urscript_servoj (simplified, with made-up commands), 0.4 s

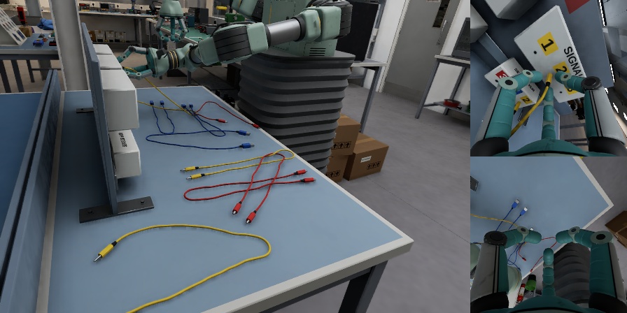R joints 112 49 -100 112 -111 111 15, 447 -244 231, 0 0 -100, -98 -18 0, 26, tips 0 -21 132, 18 11 133, -19 10 133. L joints 79 8 -105 94 30 -110 -39, 670 -15 176, 99 6 -12, 12 0 99, 25, tips 0 20 147, 18 -10 147, -18 -10 147. Torso joints 400. Base. Camera 766 1017 384, -41 -79 -46, -90 42 8
right: servoj([1.9524, 0.8564, -1.7438, 1.9547, -1.9311, 1.9383, 0.2678])
right: rq_move(208)
right: set_thumb([0.000, -0.021, 0.132])
right: set_index([0.018, 0.011, 0.133])
right: set_middle([-0.019, 0.010, 0.133])
left: servoj([1.3809, 0.1407, -1.8310, 1.6427, 0.5323, -1.9244, -0.6830])
left: rq_move(210)
left: set_thumb([0.000, 0.020, 0.147])
left: set_index([0.018, -0.010, 0.147])
left: set_middle([-0.018, -0.010, 0.147])
set_torso([0.400])
set_base([0.000, 0.000, 0.0000])

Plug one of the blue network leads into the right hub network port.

right: set_index([0.018, 0.010, 0.133])
right: set_middle([-0.018, 0.010, 0.133])
left: servoj([1.3709, 0.1492, -1.8221, 1.6989, 0.5574, -1.9953, -0.6597])
left: rq_move(209)
left: set_thumb([0.000, 0.020, 0.146])
left: set_index([0.018, -0.011, 0.146])
left: set_middle([-0.018, -0.010, 0.146])
